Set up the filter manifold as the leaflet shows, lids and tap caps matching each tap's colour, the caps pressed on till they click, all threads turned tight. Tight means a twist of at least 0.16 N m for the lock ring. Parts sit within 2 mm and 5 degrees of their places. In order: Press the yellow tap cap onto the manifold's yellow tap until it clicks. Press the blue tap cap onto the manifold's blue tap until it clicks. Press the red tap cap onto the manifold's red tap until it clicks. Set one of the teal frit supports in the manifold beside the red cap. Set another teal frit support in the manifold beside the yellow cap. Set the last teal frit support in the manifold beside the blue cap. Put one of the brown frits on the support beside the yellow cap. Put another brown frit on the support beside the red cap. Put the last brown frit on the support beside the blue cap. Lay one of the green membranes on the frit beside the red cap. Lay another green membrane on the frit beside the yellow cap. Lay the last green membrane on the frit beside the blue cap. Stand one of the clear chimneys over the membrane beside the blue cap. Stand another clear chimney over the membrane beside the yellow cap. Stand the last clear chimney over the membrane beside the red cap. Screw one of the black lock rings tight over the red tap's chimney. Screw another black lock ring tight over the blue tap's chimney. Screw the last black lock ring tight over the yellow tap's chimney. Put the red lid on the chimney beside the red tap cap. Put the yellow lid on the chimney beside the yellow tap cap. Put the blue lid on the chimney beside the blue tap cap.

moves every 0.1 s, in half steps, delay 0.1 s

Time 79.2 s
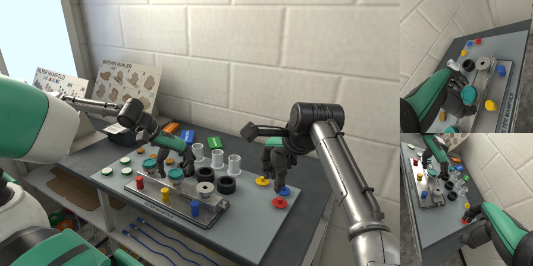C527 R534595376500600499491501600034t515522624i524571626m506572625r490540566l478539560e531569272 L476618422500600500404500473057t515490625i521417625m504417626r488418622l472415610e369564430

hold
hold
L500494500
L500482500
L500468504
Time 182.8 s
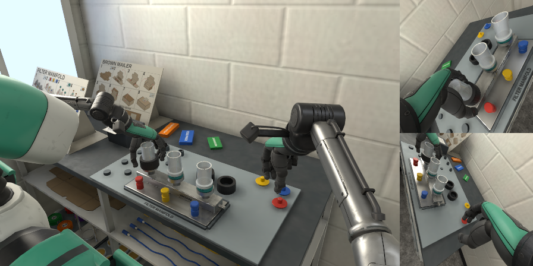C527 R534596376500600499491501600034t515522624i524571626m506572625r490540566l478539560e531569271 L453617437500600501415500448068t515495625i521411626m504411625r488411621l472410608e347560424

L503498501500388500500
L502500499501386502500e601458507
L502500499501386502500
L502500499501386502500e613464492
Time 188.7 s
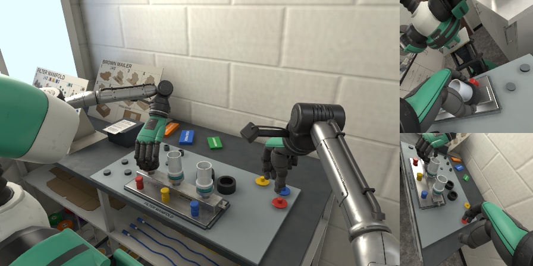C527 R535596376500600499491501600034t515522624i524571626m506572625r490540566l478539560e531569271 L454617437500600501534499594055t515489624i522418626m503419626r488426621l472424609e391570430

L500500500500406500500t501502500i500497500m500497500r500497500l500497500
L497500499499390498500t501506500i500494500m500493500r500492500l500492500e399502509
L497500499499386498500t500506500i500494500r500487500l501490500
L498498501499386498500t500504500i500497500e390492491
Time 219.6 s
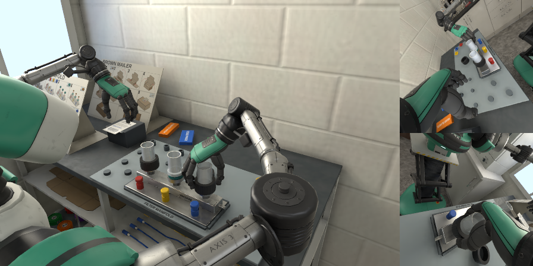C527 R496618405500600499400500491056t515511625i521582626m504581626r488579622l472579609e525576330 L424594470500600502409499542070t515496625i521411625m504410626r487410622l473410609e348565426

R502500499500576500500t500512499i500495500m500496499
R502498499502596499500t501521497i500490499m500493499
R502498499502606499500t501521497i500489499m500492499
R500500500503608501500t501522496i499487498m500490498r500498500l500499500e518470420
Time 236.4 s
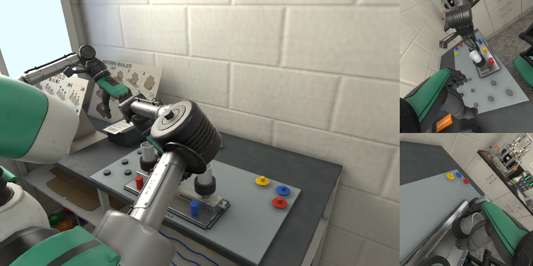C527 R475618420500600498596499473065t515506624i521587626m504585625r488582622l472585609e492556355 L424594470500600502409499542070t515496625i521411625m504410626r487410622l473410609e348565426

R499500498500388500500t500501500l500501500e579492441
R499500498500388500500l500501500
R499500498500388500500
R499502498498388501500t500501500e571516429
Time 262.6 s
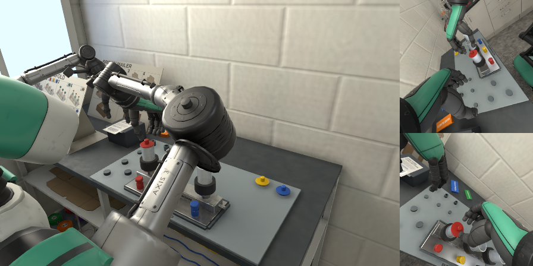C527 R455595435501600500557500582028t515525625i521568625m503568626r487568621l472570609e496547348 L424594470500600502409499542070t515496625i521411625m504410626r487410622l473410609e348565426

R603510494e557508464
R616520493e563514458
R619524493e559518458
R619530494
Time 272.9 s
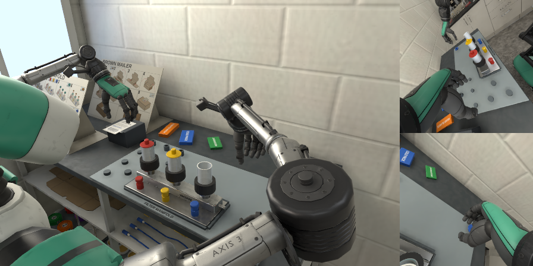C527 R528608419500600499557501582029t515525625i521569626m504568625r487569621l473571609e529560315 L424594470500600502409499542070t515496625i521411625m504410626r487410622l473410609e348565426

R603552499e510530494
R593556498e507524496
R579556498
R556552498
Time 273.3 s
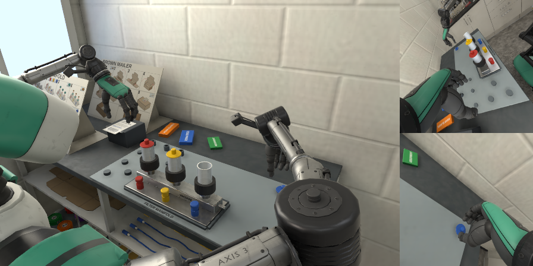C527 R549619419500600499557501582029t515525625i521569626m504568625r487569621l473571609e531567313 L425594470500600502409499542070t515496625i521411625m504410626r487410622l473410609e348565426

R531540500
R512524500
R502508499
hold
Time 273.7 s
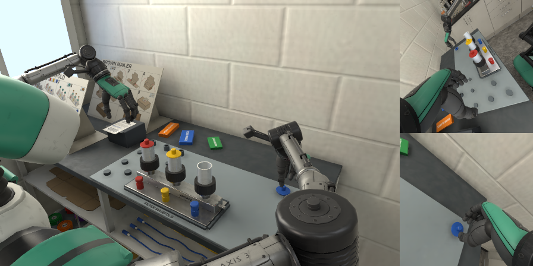C527 R556627419500600499557501582029t515525625i521569626m504568625r487569621l473571609e532571314 L425594470500600502409499542070t515496625i521411625m504410626r487410622l473410609e348565426

hold
hold
R498508501
R498518501
R498524501
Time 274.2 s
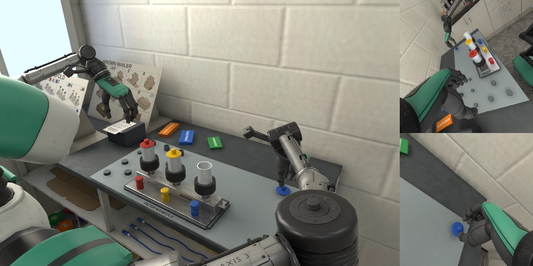C527 R555627419500600500557500582029t515525625i521569626m504568625r487569621l473571609e532572314 L425594470500600502409499542070t515496625i521411625m504410626r487410622l473410609e348565426

R498524501
R500520500
R500516500
R500508500
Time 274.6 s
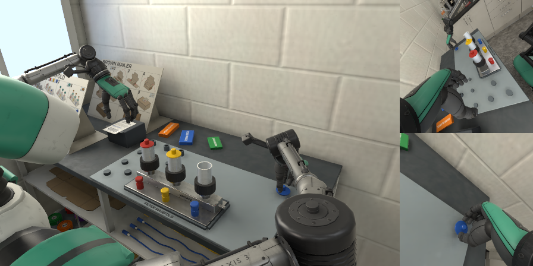C527 R555633419500600499557501582029t515525625i521569626m504568625r487569621l473571609e532574315 L425594470500600502409499542070t515496625i521411625m504410626r487410622l473410609e348565426

hold
hold
Rt500505499i500496499m500498500r500498500l500498500
Rt500507499i500494499m500496500r500496500l500495500
Rt500506500i500494500m500496500
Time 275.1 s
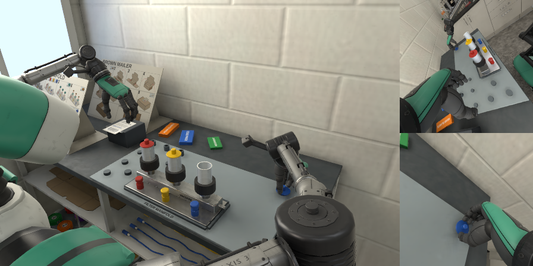C527 R555634419500600500557500582028t515526625i521568626m504568625r487569621l473571609e532574315 L424594470500600502409499542070t515496625i521411625m504410626r487410622l473410609e348565426

Rt500504500m500496500r500496500l500495500
Rt500503500i500496500m500496500r500496500l500494500
Rt500504500i500495500m500496500r500496500
Rt500504500i500495500m500495500r500496500l500494500
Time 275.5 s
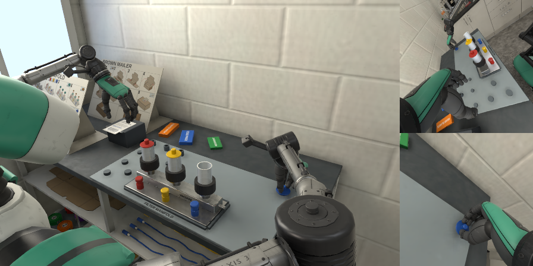C527 R555634419500600500557500582015t515532624i521562625m504563625r487563621l472564609e532574315 L424594470500600502409499542070t515496625i521411625m504410626r487410622l473410609e348565426

Rt500504500i500495500m500495500r500496500l500494500
Rt500504500i500494500m500495500r500496500l500494500
Rt499500500i500499500m500498500r500496500l500494500
Rt500505498i499498498m500500499r500494500l500497500
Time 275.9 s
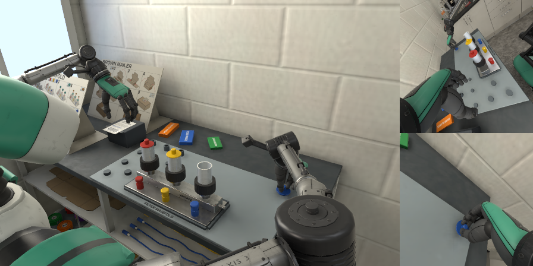C527 R555634419500600500557500582008t515535625i522557626m504558626r487559621l472557610e532574315 L424594470500600502409499542070t515496625i521411625m504410626r487410622l473410609e348565426

Rt501510497i499496498m500499499
R499498498t501513496i499494498m500498499
R499482498t501511497m500497499
R497462499i500492497m500495498r500498500
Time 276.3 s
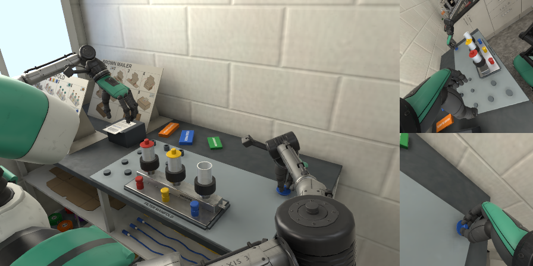C527 R555634419500600500557501582006t515537624i521557626m504559625r487553621l472554610e532574315 L425594470500600502409499542070t515496625i521411625m504410626r487410622l473410609e348565426

R483436496
R467418493e497462488
R448410488i499494498e496454486
R430416483498500501500
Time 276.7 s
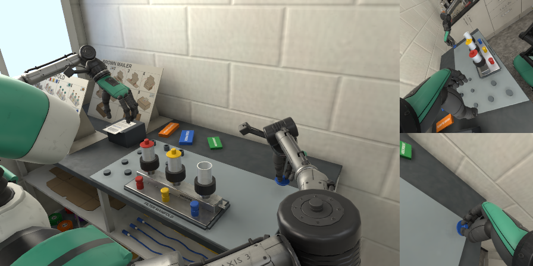C527 R552622419500600500557500582005t515537624i522555625m504558625r487551621l472554610e532569313 L425594470500600502409499542070t515496625i521411625m504410626r487410622l473410609e348565426

R415430478
R407434481
R401446478
R397452475e490466492
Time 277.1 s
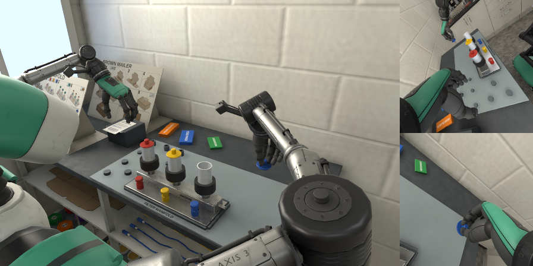C527 R535606415500600499557501582005t515537624i521555625m504558625r487551621l472554610e531562309 L425594470500600502409499542070t515496625i521411625m504410626r487410622l473410609e348565426

R394460475e487464499
R392466476
R396474478
R403482478
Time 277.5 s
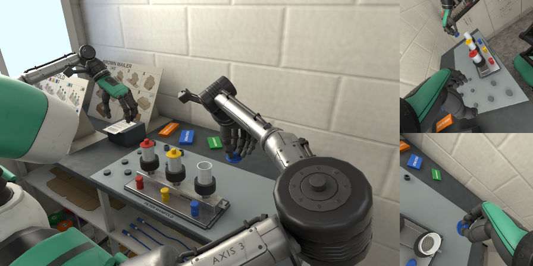C527 R513597410500600499557500582005t515537624i521555625m504558625r487551621l472554610e528555308 L424594470500600502409499542070t515496625i521411625m504410626r487410622l473410609e348565426

R426492483
R451502490
R478504495
hold
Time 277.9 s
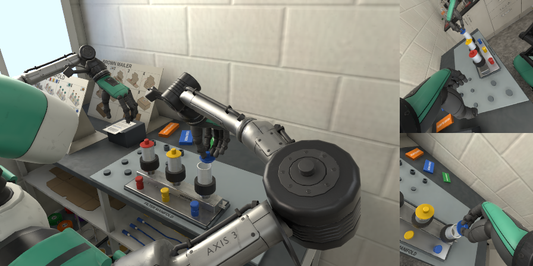C527 R497595406500600499557501582005t515537624i521555625m504558625r487551621l472554610e526552311 L424594470500600502409499542070t515496625i521411625m504410626r487410622l473410609e348565426

hold
hold
R499510498e501498494
R498520497502500499500
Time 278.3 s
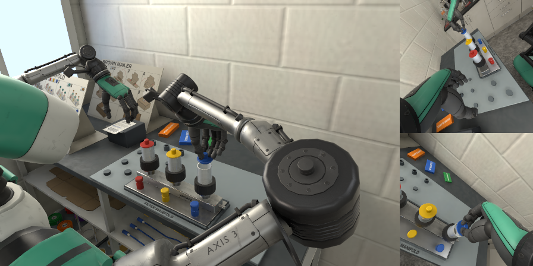C527 R496595406500600499557501582005t515537624i521555625m504558625r487551621l472554610e526552311 L425594470500600502409499542070t515496625i521411625m504410626r487410622l473410609e348565426

R498522497
R499520498
R500512500
hold
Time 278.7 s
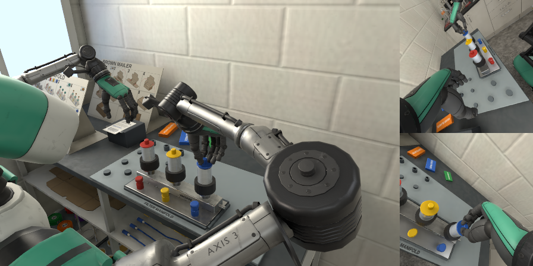C527 R496599405500600500557500582005t515537624i521555625m504558625r487551621l472554610e527552311 L424594470500600502409499542070t515496625i521411625m504410626r487410622l473410609e348565426

hold
Rt501508498i499496499
Rt500503499i500499499m500499499
Rt500499500i500501500m500501500r500501500
Rt500499500i500501500m500502500r500502500l500502500
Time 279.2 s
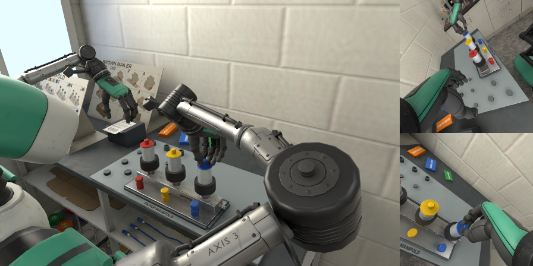C527 R496600405500600500557500582005t515537624i521556625m504558625r487551621l472554610e527553311 L424594470500600502409499542070t515496625i521411625m504410626r487410622l473410609e348565426

Rt500498500i500502500m500502500r500503500l500503500
Rt500498500i500502500m500502500r500503500l500504500
Rt500494500i500507500m500505500r500507500l500506500
Rt500490500i500512500m500510500r500512500l501511500
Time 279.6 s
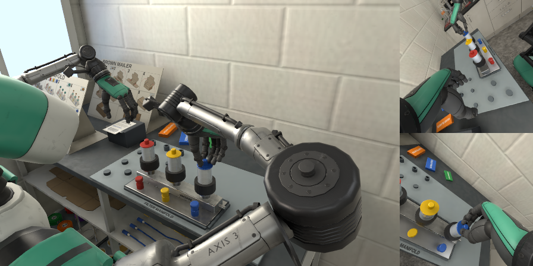C527 R496600405500600500557500582010t515534624i521558625m504561625r487554621l472556610e527553311 L424594470500600502409499542070t515496625i521411625m504410626r487410622l473410609e348565426

Rt500485500i500516500m500513500r500517500l500518500
Rt500483500i500517500m500517500r500518501l500521500
Rt500482500i500518500m500518500r500520501l499522500
Rt500487500m500512500r500516500l500514499
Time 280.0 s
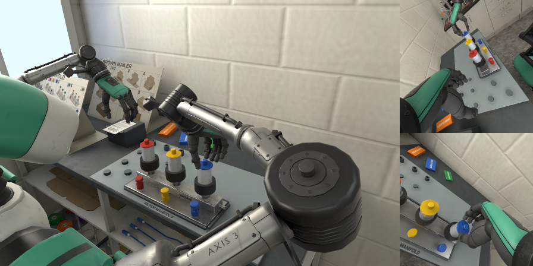C527 R496600405500600500557500582040t515520625i521574625m504575625r487571621l472575610e527553311 L424594470500600502409499542070t515496625i521411625m504410626r487410622l473410609e348565426

Rl501506499
Rl501501499
Rl500504499
Rl499503499
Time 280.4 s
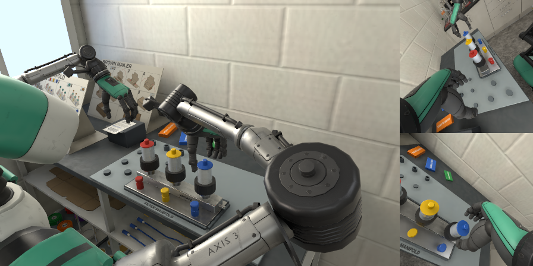C527 R496600405500600500557500582064t515507625i521586625m504586625r487586622l473585610e527553311 L424594470500600502409499542070t515496625i521411625m504410626r487410622l473410609e348565426

Rl499504499
R500498500l500501500
R500494500
R499480498
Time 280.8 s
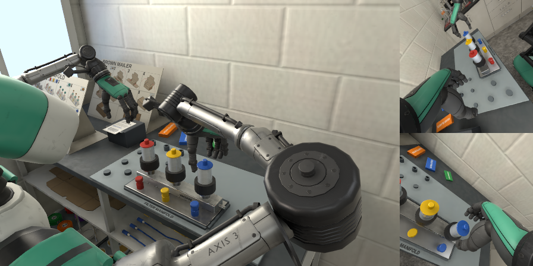C527 R496600405500600500557500582065t514507625i521587625m504586625r487587622l472590609e527553311 L424594470500600502409499542070t515496625i521411625m504410626r487410622l473410609e348565426

R500464496
R509444485
R520434468e501484464
R537436443e508492438
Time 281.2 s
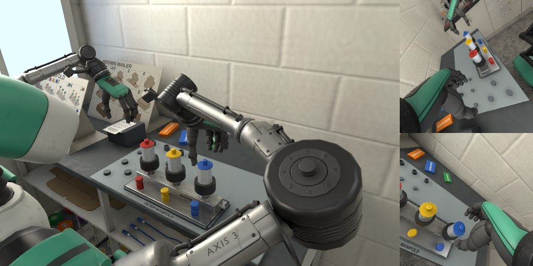C527 R496593404500600500557500582065t515507625i521587625m504586625r487587622l473589609e526551310 L424594470500600502409499542070t515496625i521411625m504410626r487410622l473410609e348565426

R551450423e515508419
R556470417e519524410
R552486422e514530418
R540500439e510530437
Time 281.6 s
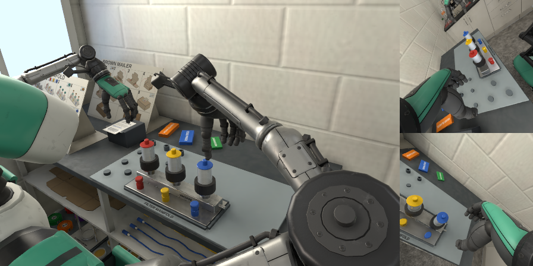C527 R506582390500600500557500582065t515507625i521587625m504586625r487587622l473589609e529552294 L424594470500600502409499542070t515496625i521411625m504410626r487410622l473410609e348565426

R526508462e505522459
R511508484
hold
hold
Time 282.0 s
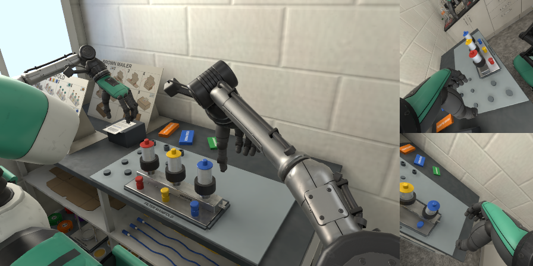C527 R512583381500600500557500582065t515507625i521587625m504586625r487587622l473589609e530557284 L424594470500600502409499542070t515496625i521411625m504410626r487410622l473410609e348565426

hold
hold
hold
hold
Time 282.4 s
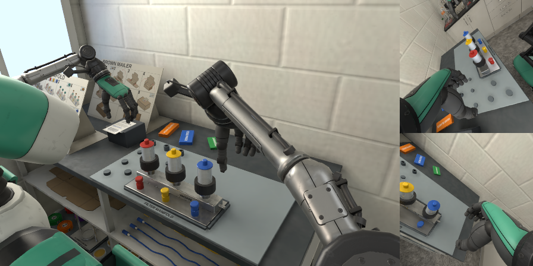C527 R512583381500600500557500582065t515507625i521587625m504586625r487587622l473589609e530557284 L424594470500600502409499542070t515496625i521411625m504410626r487410622l473410609e348565426

hold
hold
hold
hold
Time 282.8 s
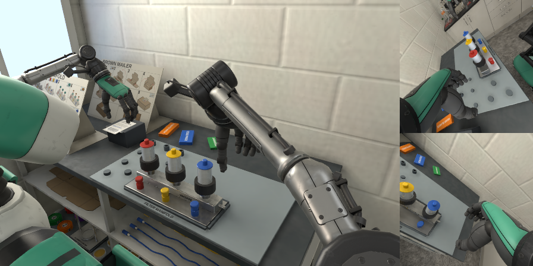C527 R512583381500600499557500582065t515507625i521587625m504586625r487587622l473589609e530557284 L424594470500600502409499542070t515496625i521411625m504410626r487410622l473410609e348565426

done
